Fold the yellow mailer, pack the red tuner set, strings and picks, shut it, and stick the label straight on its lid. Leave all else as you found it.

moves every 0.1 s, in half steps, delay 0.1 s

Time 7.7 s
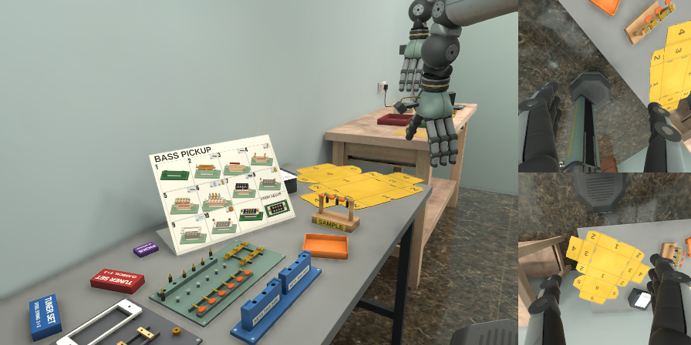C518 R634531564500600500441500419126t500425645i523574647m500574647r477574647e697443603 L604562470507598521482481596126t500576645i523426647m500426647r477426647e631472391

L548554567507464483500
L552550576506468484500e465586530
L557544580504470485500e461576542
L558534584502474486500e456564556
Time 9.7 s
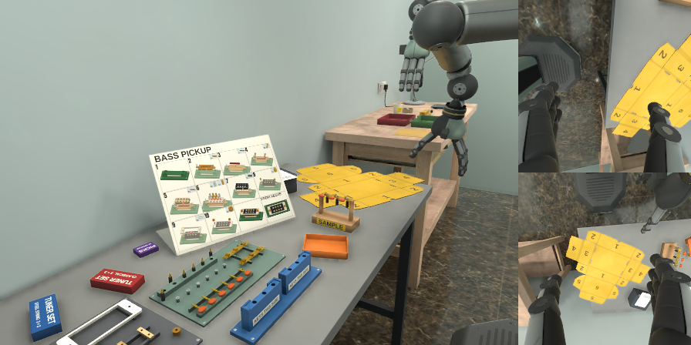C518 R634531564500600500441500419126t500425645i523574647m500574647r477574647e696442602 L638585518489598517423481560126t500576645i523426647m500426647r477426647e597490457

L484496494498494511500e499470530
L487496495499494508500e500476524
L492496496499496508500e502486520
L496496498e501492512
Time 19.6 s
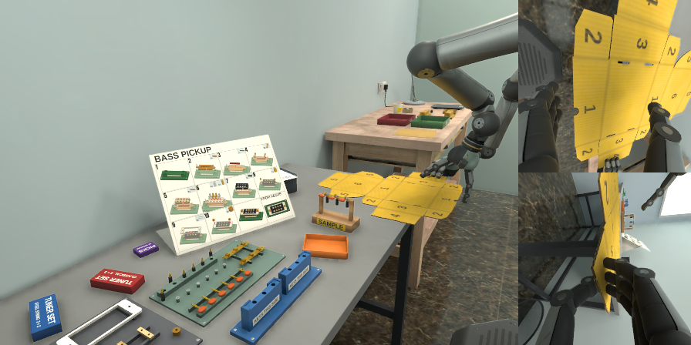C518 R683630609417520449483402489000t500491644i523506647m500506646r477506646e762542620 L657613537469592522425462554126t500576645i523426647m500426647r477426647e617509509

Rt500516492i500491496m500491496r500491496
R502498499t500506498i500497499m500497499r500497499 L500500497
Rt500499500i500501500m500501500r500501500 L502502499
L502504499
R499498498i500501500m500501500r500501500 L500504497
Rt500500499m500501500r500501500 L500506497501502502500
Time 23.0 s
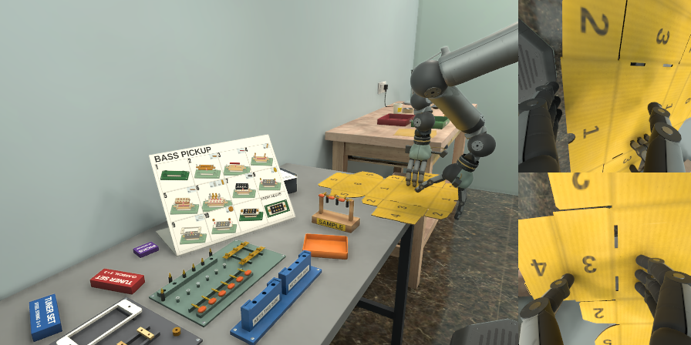C518 R657626591500600501441501419091t500444645i523553647m500553647r477554647e710514624 L654628540466590526427457554126t500576645i523426647m500426647r477426647e617521502

R502532499i500502500 L476492515
Rm500503500 L479474515
Ri500502501r500502500 L482458516
Ri500503501m500504501 L482448516i500503501m500504502r500505502
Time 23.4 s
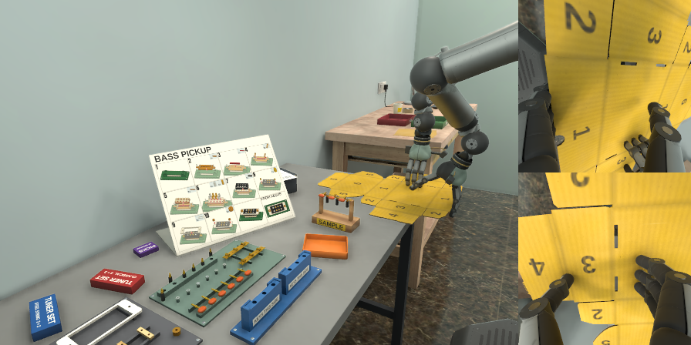C518 R657626591498600499440498420091t500444645i523553646m500553646r477553646e711514624 L651626542466591525428458555126t500576645i523423645m500423645r477422645e615518501

R506530498507500493500 L481444518i500504502m500505502r500506503
Rm500505501r500503500 L476446522499498498500i500505502m500506503r500507503
L471454525495498493500r500507503
Ri500503501m500505501r500503501 L465468530491498487500m500505502
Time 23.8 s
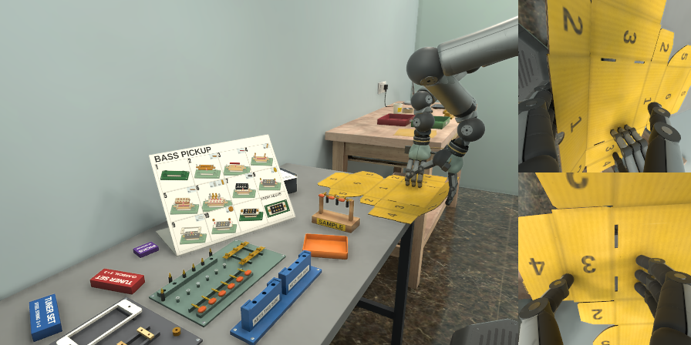C518 R657626591499600499440498420092t500444645i523554646m500553646r477554646e711515624 L647615545467591525428458555126t500576645i523425646m500425646r477424646e612512500

Rm500505501 L457482533486498480500
Ri500503501r500503501 L454492535483498476500i500499500
Ri500503501m500506501 L451502538481498474500
L450514540481498474500m500501500e500492503
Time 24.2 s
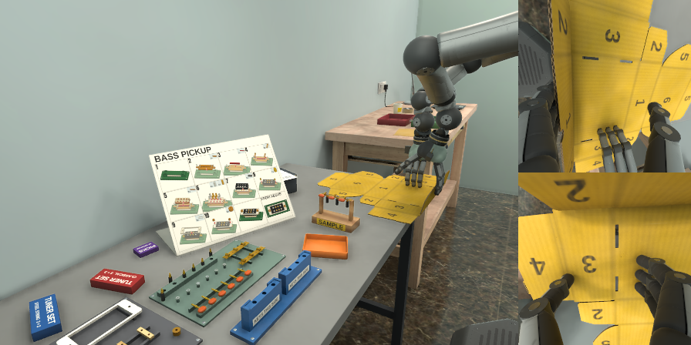C518 R657626591499600499440498420092t500444645i523554646m500553646r477554647e711514624 L639612551478596516423473558126t500576645i523427647m500428647r477427647e608505496

Ri500503501 L456518534487498478500e505498511
Ri500503501r500503500 L474512521493500487500
L498500504i500501500
Rt500499500 L523490484503498505500r500506502
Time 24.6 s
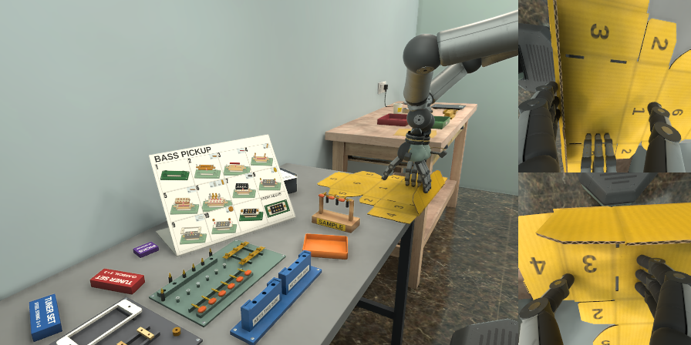C518 R657626591498600499440498420092t500444645i523555647m500554647r477555647e711514625 L631616557492600506421491560126t500576645i523425646m500425646r477424646e608505497

Rm500506500 L546492465506498508500r500506502
L569508448505498507500
R505522494 L576530441m500501501
R505498494 L565546443502500503500m500499500
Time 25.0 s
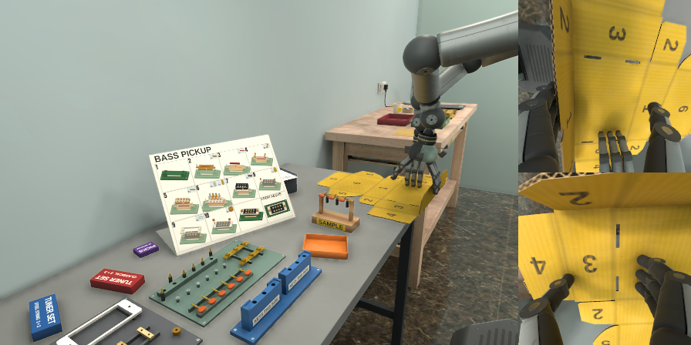C518 R657626591499600499440498420092t500444645i523555647m500554647r477555647e711514625 L640615550488599508421486559126t500576645i523426647m500428647r477428647e608506495

R505470494t500502500i500498500m500499500r500498500 L551548454502500503500m500498499r500498499e513540501
R501438494506500498500r500496500 L534540466502500503500r500496499e510530500
R498428504500502503500t500505500i500494499m500493500 L521530478502500503500e509524499
R489446523487506512500r500495500 L511524487m500499500e506516498
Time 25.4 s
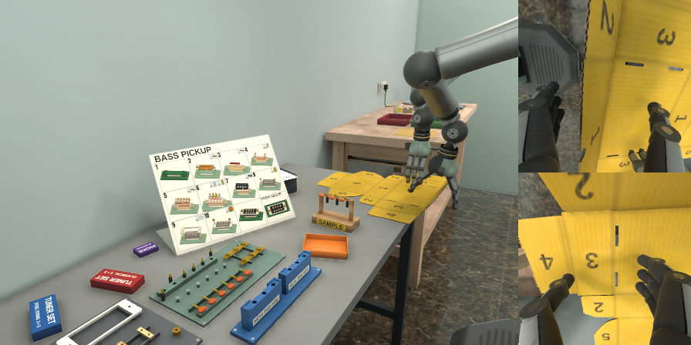C518 R657620591500600501440501420093t500445645i523555647m500556647r477555647e711511626 L651625541486599510421483559126t500576645i523426647m500427647r477428647e610515495

R479466542475512523500t500502500i500496500m500495500r500495500 L505518497
R469478564463516534500i500495500m500495500 L501516502
R461482577457518543500t500503500i500495500r500495500 L498516501
R454484584453520548500t500507500i500495500m500495500r500495500 L502514499
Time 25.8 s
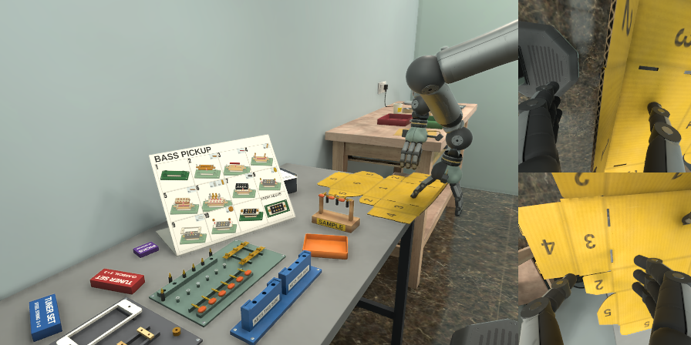C518 R652611599485597484436478427085t500448645i523550647m500550647r477550647e726507634 L652629540486598510421482559126t500575645i523426647m500426647r477426647e612518495

R452488581455520547500t500510500i500495500m500495500r500495500 L504514495
R453494578460518543500t500509500i500495500m500495500r500495500 L504518492
R452502571466516539500t500508500i500495500m500495500r500495500 L504522492
R450516568471514535500t500506500i500495500m500495500r500495500 L504524492t500494503
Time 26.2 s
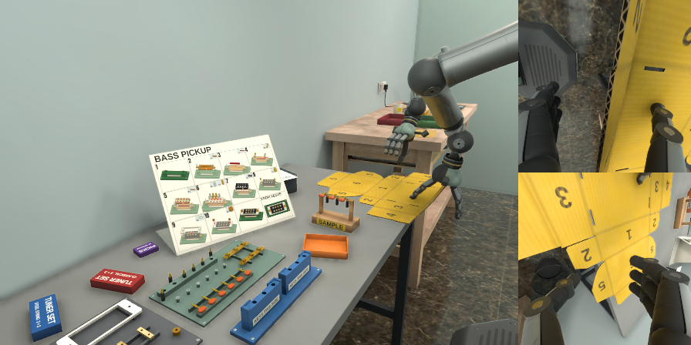C518 R641608616451577459441436450072t500455645i523544646m500545647r477544647e742514636 L653631540484598511421480558126t500580643i523426647m500426647r477426647e612520495

R451530559476512532500t500504500i500495500m500495500r500495500 L503524493t500491504
R456538551481510528500t500504500i500495500m500495500r500495500 L503522493t500488506
R459542546484510526500t500504500i500495500m500495500r500495500e430558450 L503522493t500485507
R468536535490508520500t500504500i500495500m500495500r500495500e429552445 L503522493t500482508
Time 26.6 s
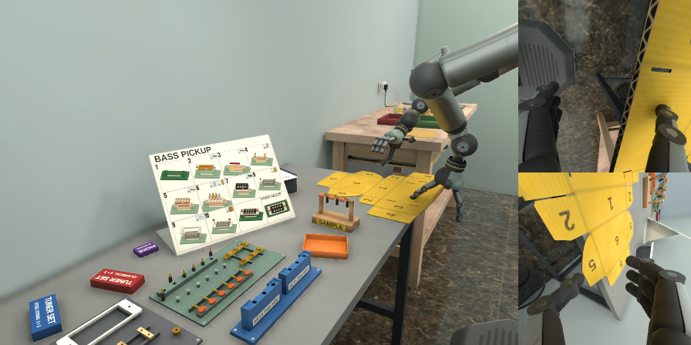C518 R630613630432554451455416470061t500461645i523539646m500539647r477539647e734526629 L654633539482597514422477558126t500586640i523426647m500426647r477426647e613522495

R476528525493506515500t500505500i500498500m500498500r500498500 L503522493t500479510
R483518514495506511500t500501500i500499500m500499500r500499500 Lt500477510
Rt500503500i500498500m500498500r500498500 Lt500474511
Rt500499500i500499500r500499500 Lt500472512
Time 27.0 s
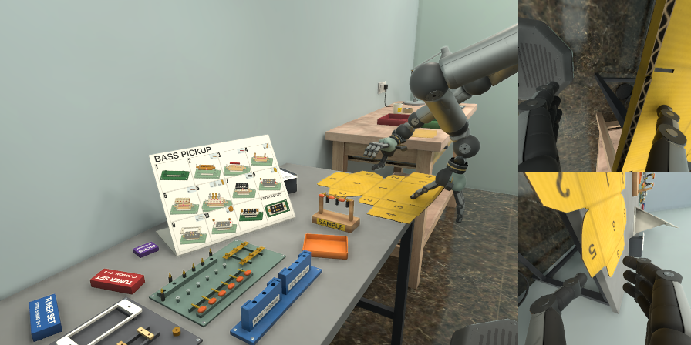C518 R625619636424542451464409478053t500465645i523535647m500536647r477535647e719536616 L654634539480597515422475557126t500587639i523426647m500426647r477426647e614523495

Lt500470512
Rt500499500 Lt500468512
Lt500466512
R498504497500504500500t500499500i500501500m500501500r500501500 Lt500464512
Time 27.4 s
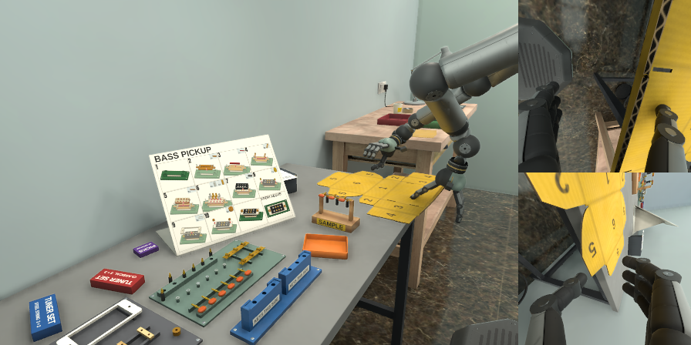C518 R625619636423542452465409478052t500464645i523534647m500534647r477534647e718536616 L654634539480597515422475557126t500585640i523426647m500426647r477426647e614522495

R495524493500518500500 Lt500463512
R492538489500528500500 Lt500462512
R480528482500522500500 Lt500462511
R465512476502510499500 Lt500461511
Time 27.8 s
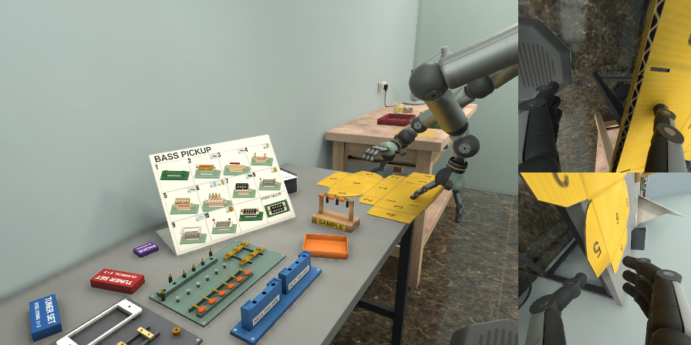C518 R623624635418542461462409482053t500464645i523535647m500535647r477535647e724539617 L654633539479596516422474557126t500583642i523426647m500426647r477426647e614522495

R452502468502504499500
R453498469 Lt500461511
R470488479 Lt500461511
R491474491
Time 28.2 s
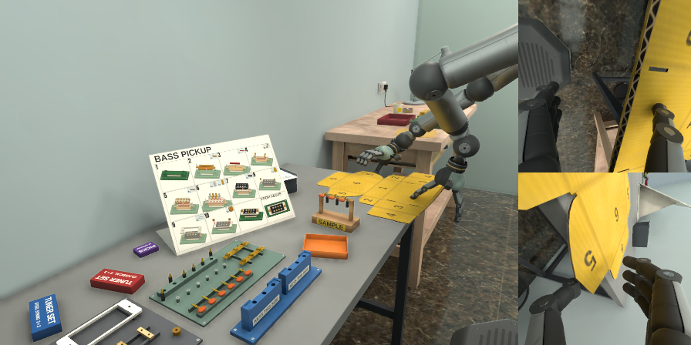C518 R615626630416542465461409484053t500464645i523535647m500535647r477535647e720541613 L653633540479596516422473557126t500581642i523426647m500426647r477426647e613522495

R499458496
R499446491
R497442478e542470539
R496442463502494503500e536470533
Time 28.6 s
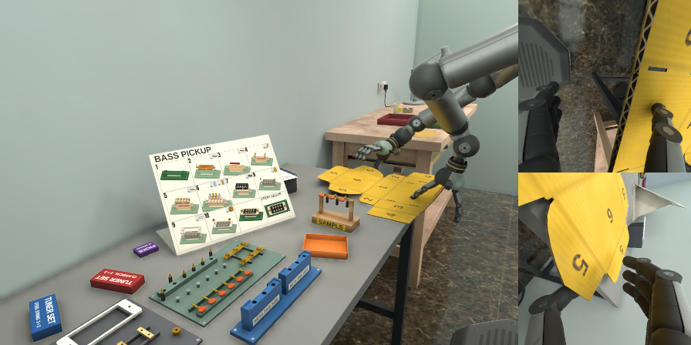C518 R613618628416543466461410484054t500463645i523535647m500535647r477535647e728538619 L653633540479596516422473556126t500580643i523426647m500426647r477426647e613522495

R504440458515478514500e525472529
R515438455527460525500t500499500i500502500m500502500r500502500e515468524
R526436450541440537500e500458524
R534438444549430544500i500503500m500503500r500503500
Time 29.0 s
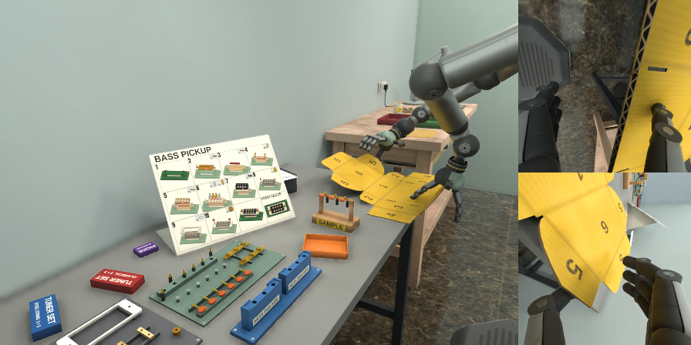C518 R615605622418539458473409468057t500460645i523535647m500535647r477535647e735530627 L653633540479596516422473556126t500580643i523426647m500426647r477426647e613522495

R543442443547432542500t500501500i500503500m500503500r500503500 Lt500461510
R550444440544440537500t500501500i500504500m500504500r500504500
R559448435542448531500t500497500i500506500m500506500r500506500
R566454431543454529500t500494500i500509500m500509500r500509500
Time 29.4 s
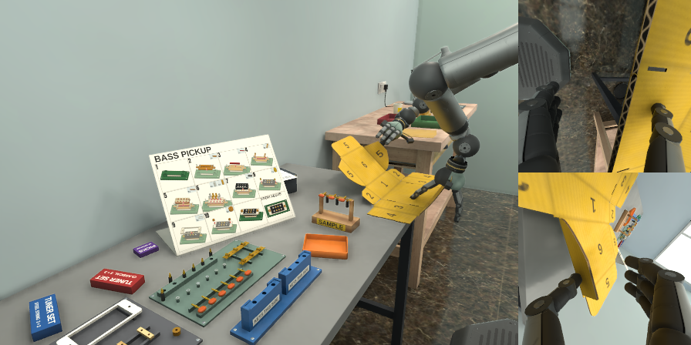C518 R625592611432536436522426436064t500456645i523538647m500538647r477538647e737518633 L653633540479596516422473556126t500580643i523426647m500426647r477426647e613522495

R569470428542460524500t500491500i500511500m500511500r500511500
R570484426539464524500t500489499i500511500m500511500r500511500e532446517
R572496422537470520500t500492500e534452513
R573504420534474517500t500496500
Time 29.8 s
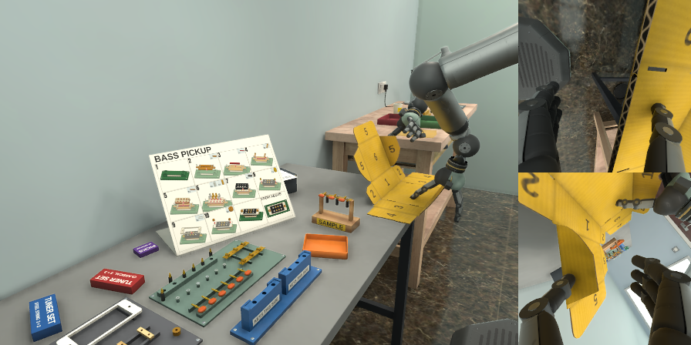C518 R640585597443545431553457427088t500444644i523549647m500549647r477549647e746504639 L653633540478596516422473556126t500580643i523426647m500426647r477426647e613522495

R576510421528478515500t500502501
R574514425518480514500t500507502
R574524435512484513500t500504501i500504500m500504500r500504500
R569532448511488512500t500498501i500508500m500508500r500508500
